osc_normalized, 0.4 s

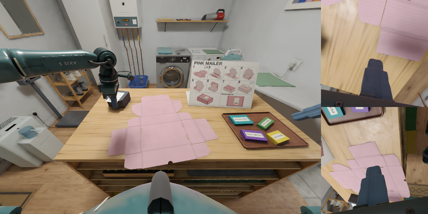R 338 -409 259, 32 33 -89, -94 1 -34, 0. L 510 216 164, -3 9 -100, -98 -18 1, 0. Base. Head 0 40. Camera 114 0 483, 77 0 -64, 0 -100 0

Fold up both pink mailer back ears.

[0.000, 0.000, 0.000, 0.000, 0.000, 0.000, 1.00, 0.014, 0.024, 0.009, 0.018, -0.015, 0.017, 1.00, 0.000, 0.000, 0.000, 0.000, 0.000]
